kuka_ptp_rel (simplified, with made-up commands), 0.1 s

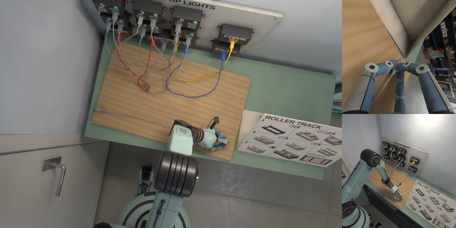R joints 4 34 125 97 -56 45, 359 -237 899, -3 -83 -56, -88 -24 41, 4, tips 0 -14 146, 2 1 140, -10 10 146. Torso joints 270. Base. Camera 347 27 2015, 8 -1 -100, 17 -98 2

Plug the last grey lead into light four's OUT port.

PTP_REL {A1 -0.50, A2 -2.10, A3 0.17, A4 1.19, A5 -0.34, A6 -2.32}
GRIP(0.0)
SET_middle({middle_x -1.1, middle_y -0.9, middle_z 0.1})
